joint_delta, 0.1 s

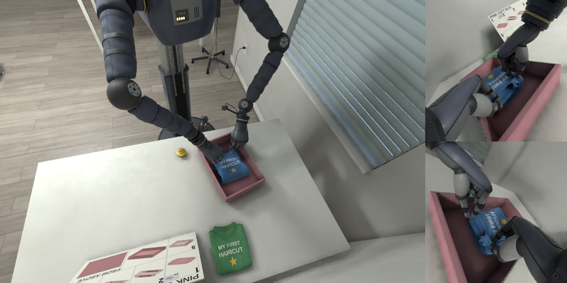R joints 67 22 -135 82 161 31 -56, 500 -71 824, 10 10 -99, 84 52 14, 0, tips 16 41 122, 17 55 124, 7 45 63, -11 43 56, -22 42 51. L joints 48 29 -107 79 147 20 -60, 484 29 825, 8 -33 -94, -85 48 -24, 0, tips 15 -40 125, 16 -54 126, 6 -45 63, -10 -43 56, -22 -42 51. Torso joints 886. Base. Camera 840 -350 1677, -43 31 -85, 52 85 5

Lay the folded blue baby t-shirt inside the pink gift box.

R494499503493494497502500t501510496i502489495m500500500r500500500l500500500 L494499505494492497503501t502479491i504521491m500500500r500500500l501501500 B500500500
